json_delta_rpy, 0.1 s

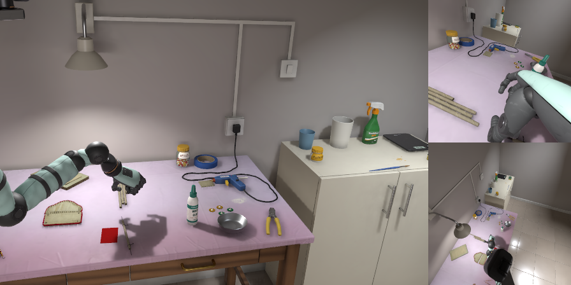R 582 9 91, 18 31 -93, 78 -63 -6, 31, tips 15 15 110, 24 78 112, 5 44 74, -11 40 66, -27 38 59. Base. Camera -349 -1028 860, 75 54 -38, 60 -80 6

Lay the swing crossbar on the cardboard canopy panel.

{"arm": {"position": {"x": -14.4, "y": -17.2, "z": -4.1}, "rotation": {"roll": 0.0, "pitch": 0.2, "yaw": -1.0}, "grip": 0.18, "thumb": {"thumb_x": -0.1, "thumb_y": 2.1, "thumb_z": 0.2}, "index": {"index_x": -0.2, "index_y": -3.5, "index_z": 0.0}}}
